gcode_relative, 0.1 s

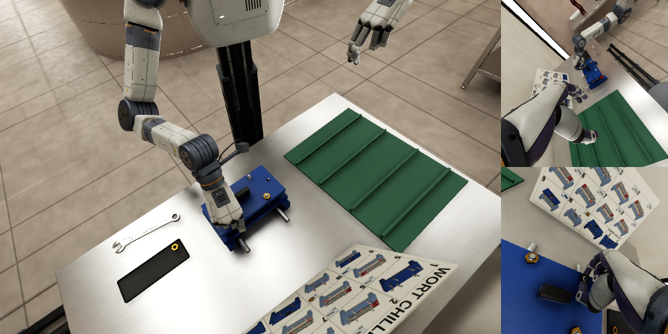R 588 -190 83, 0 0 -100, 99 16 0, 5, tips 18 33 106, 18 60 108, 6 45 63, -9 41 57, -21 41 52. L 388 243 347, 0 0 -100, -37 93 0, 70, tips 15 -5 125, 24 -89 125, 6 -89 125, -10 -40 66, -22 -40 59. Base. Camera 898 -171 745, -57 9 -82, 29 95 -10

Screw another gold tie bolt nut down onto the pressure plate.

T1 G91 G1 X0.0 Y0.0 Z0.0 A0.0 B0.0 C2.4 S3.6
T1 M100 (thumb) 0.0 -2.1 0.6
T1 M100 (index) -0.6 2.5 1.1
T2 G91 G1 X0.0 Y0.0 Z0.0 A0.0 B0.0 C0.0 S70.3
